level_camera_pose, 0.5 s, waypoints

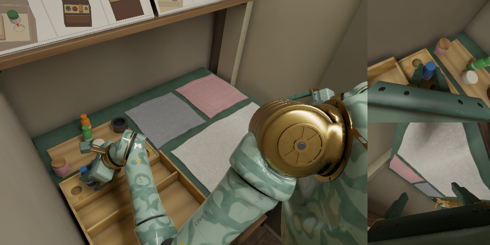R 392 524 601, -58 70 42, 5 54 -84, 110. L -264 619 421, -72 69 8, 8 -3 100, 28. Base. Camera 1495, 3 69 72, 100 -4 0
R598631400442570542505554416110 L434655355428569508508497600028 B500500500

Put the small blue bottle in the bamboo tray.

L434655356428570507507497600019
